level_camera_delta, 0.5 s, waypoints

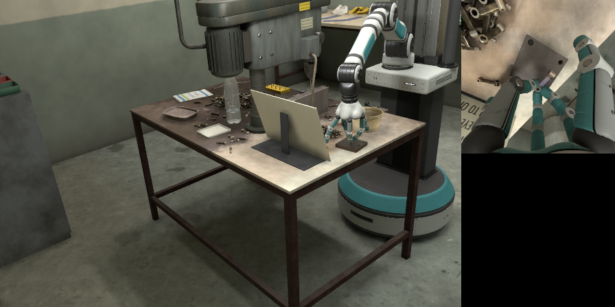R 400 676 1505, 6 100 4, 32 2 -95, 7, tips 0 -11 146, 89 -29 145, 6 10 146, -8 9 146, -89 -29 145. Base. Camera 728, -4 42 91, 100 9 0

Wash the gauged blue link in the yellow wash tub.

R501523502498500503493t501510494i500500500m494492494r506494495l500500500 B500500500
